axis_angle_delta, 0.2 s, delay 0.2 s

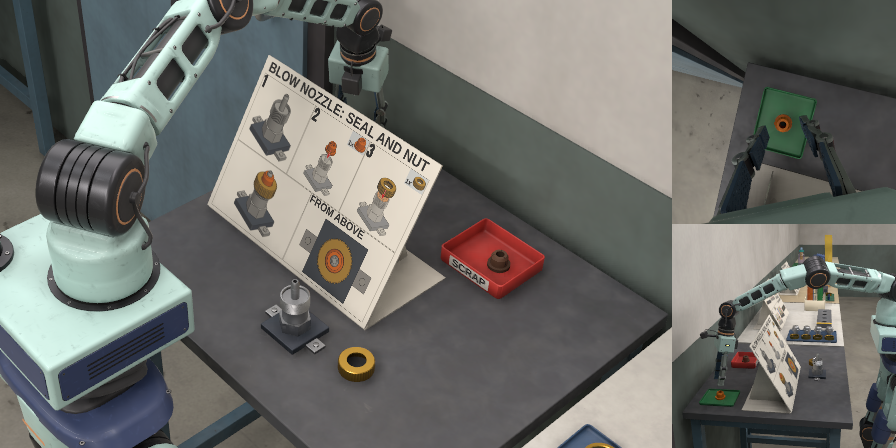R 717 218 893, 18 10 -98, 49 -87 0, 56. Base. Camera -503 -1013 2111, 52 55 -65, 74 -67 3

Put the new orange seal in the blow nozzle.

position: -0.1 0.3 -1.8; rotation: 0.99 -0.06 0.16 0.1
base: 0.0 0.0 0.0
